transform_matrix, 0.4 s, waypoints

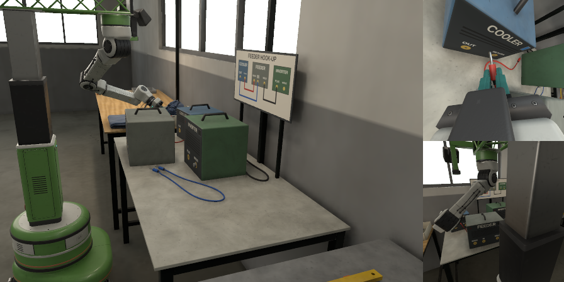R 642 243 167, 65 -43 -63, 24 -67 70, 14. Base. Camera 162 -1823 655, 34 89 -29, 94 -35 3
matrix: 0.722 0.240 0.649 0.642 0.607 -0.670 -0.428 0.243 0.332 0.703 -0.629 0.167; gripper: 0.014
base: 0.000 0.000 0.000

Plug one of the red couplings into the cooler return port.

matrix: 0.796 0.078 0.600 0.673 0.540 -0.539 -0.647 0.178 0.273 0.839 -0.471 0.077; gripper: 0.000
